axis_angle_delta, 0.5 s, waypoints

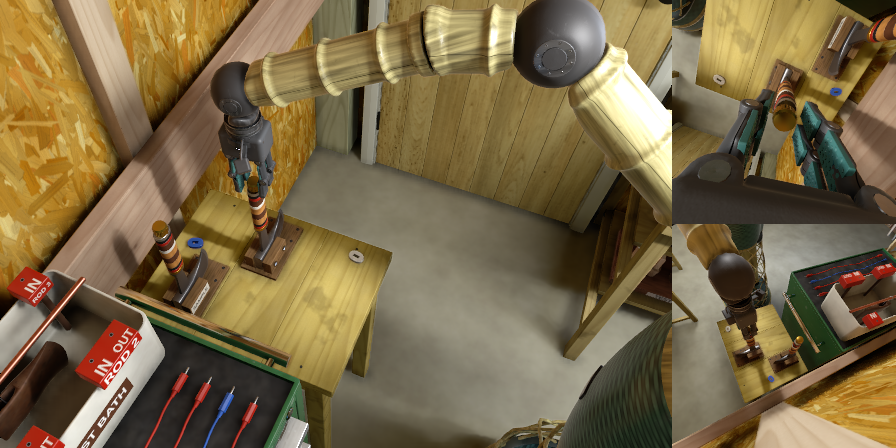R 879 61 291, 0 0 -100, 92 40 0, 35. Camera 285 525 1215, 36 -43 -82, -76 -65 0

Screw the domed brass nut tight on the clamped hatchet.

position: 0.0 0.2 0.0; rotation: 0.01 0.00 1.00 63.2
